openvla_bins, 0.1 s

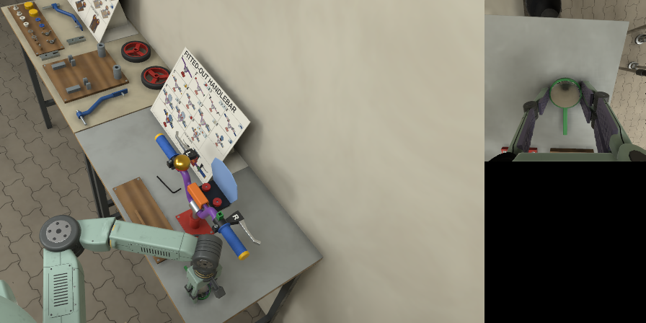R -121 379 1279, -14 61 78, -79 40 -46, 54. Base. Camera 1263, 14 -61 -78

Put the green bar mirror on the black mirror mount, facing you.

130 120 119 131 128 124 95 128 128 128
